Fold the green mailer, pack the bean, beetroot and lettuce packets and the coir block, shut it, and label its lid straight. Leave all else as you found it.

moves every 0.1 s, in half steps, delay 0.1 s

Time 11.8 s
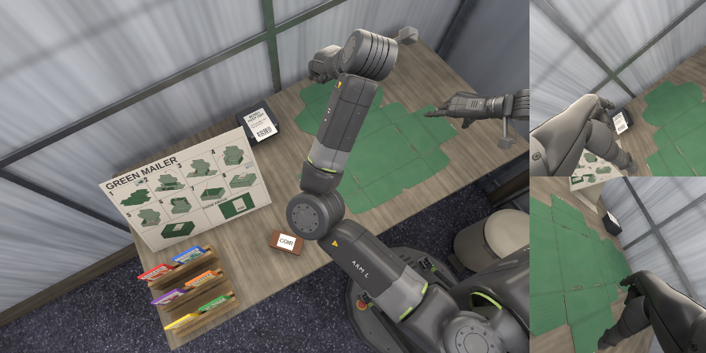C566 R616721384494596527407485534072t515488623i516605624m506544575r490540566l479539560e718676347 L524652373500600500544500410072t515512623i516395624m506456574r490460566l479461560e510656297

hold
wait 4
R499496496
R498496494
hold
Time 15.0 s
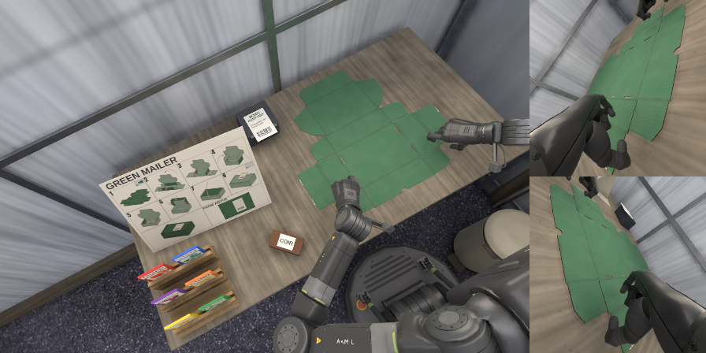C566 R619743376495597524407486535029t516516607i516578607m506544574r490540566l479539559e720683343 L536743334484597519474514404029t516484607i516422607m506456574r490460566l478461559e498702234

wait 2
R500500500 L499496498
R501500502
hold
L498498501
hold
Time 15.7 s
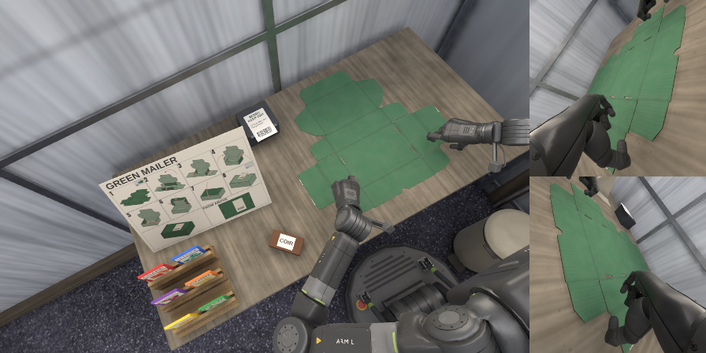C566 R619743376495597524407486535029t516516607i516578607m506544574r490540566l479539559e720683343 L536743334484597519474514404029t516484607i516422607m506456574r490460566l478461559e498702234

hold
R500510500 L503510501
R500520500 L503522501
R500526500 L504528501
R500526500 L504528501
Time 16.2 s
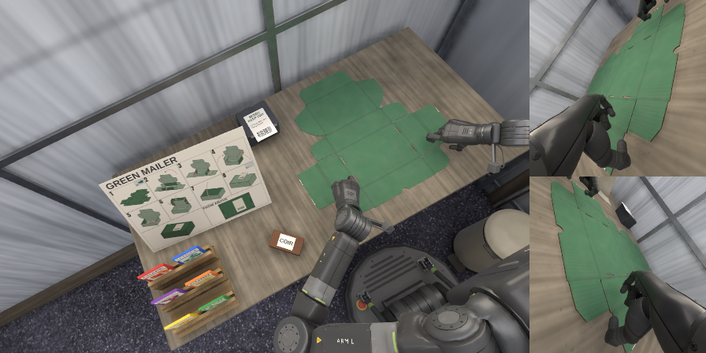C566 R619745376495597523407486535029t516516607i516578607m506544574r490540566l479539559e720684343 L536745334484597519474514404029t516484607i516422607m506456574r490460566l478461559e498703234

R502526499 L504528501
R502524499 L503526501
R500514500 L503516501
R500508500
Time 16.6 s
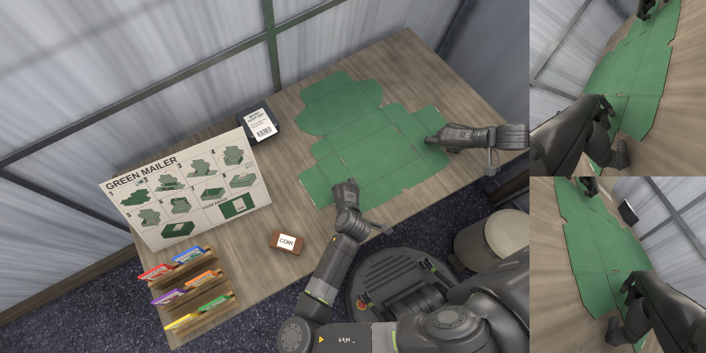C566 R620750376495597524407486535029t516516607i516578607m506544574r490540566l479539559e719687342 L537750334483597519474514404029t516484607i516422607m506456574r490460566l478461559e500705234

hold
hold
R493506498 L506508504
R486506496 L511506509t502501500
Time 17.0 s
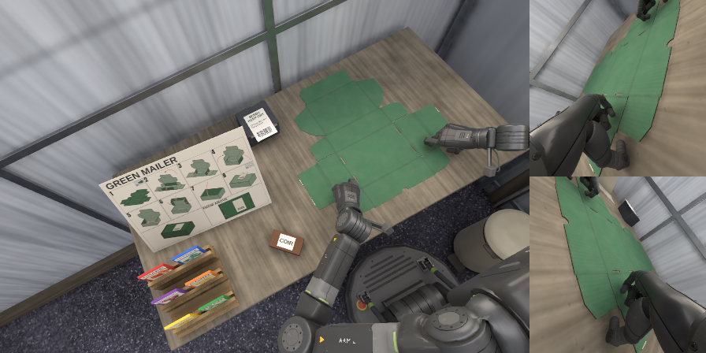C566 R620750376495597524407487535029t515517607i516578607m506544574r490540566l479539559e719687342 L538750334483597518474514404029t515483607i516422607m506456574r490460566l478461559e500706234

R481504493t502499500 L516506510
R484502495 L513502508
R490494495t503499500 L510494505t504501500
R492482496t503499500 L508484504
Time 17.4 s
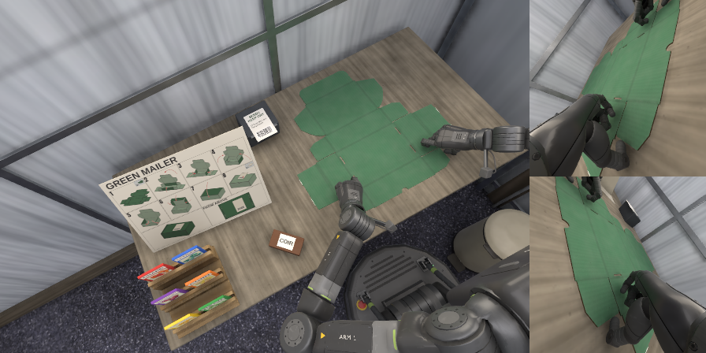C566 R617750375495597524407487535030t514516607i516578607m506544574r490540566l479539559e717689343 L540750336483597518474513404030t514484607i516422607m506456574r490460566l478461559e501707236

R490468495t504499500 L509470503t504501500
R487460492t504500500 L512460505t504500500
R482460489t505501499 L517460507
R477462488t505502499 L522462510t505498499
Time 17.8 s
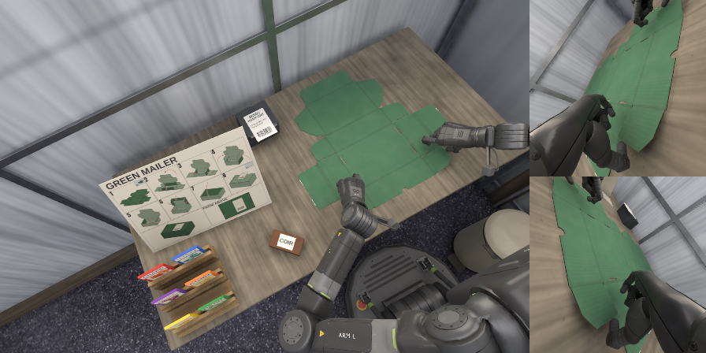C566 R616744374495597524407487535032t514514608i516578607m506544574r490540566l479539559e717687344 L541744336483597518474514404032t514486608i516422607m506456574r490460566l478461559e501706238

R472466486 L527466512
R469470483t506503498 L530470514t506497498
R465476482t507503498 L533476517t507497498e508508537
R468482485t508503498 L530482516t507497498
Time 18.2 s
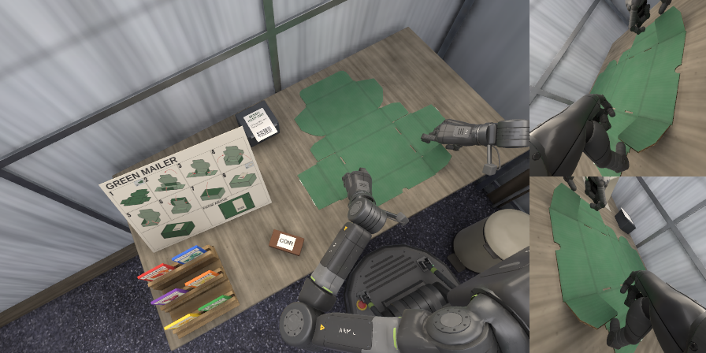C566 R612737372495597524407487535030t513515607i516578607m506544574r490540566l479539559e715687345 L545737338483597519474514404031t513485607i516422607m506456574r490460566l478461559e501707242

R491488499491500505500 L506488504499500490500t508497498
R523500518483498507500t508501499 L472498492496502482500
R544526539476496512500 L441526487496502474500
R544544547475496514500t499498500 L434544490497504470500t499502500
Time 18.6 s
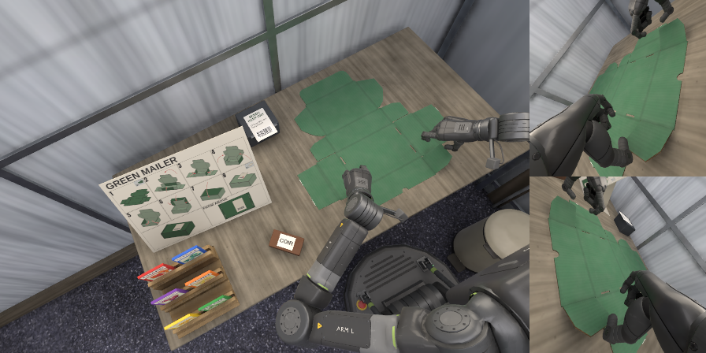C566 R613736373492598516407487534027t521518606i516578607m506544574r490540566l479539559e716685346 L544736338491598517474514405027t521481606i516422607m506456574r490460566l478461559e499705243

R530534535483500512500t496498501 L454536494498502480500t496503501
Rt495498501 L481512500t495502501
R503500501498500501500 L498500501
hold
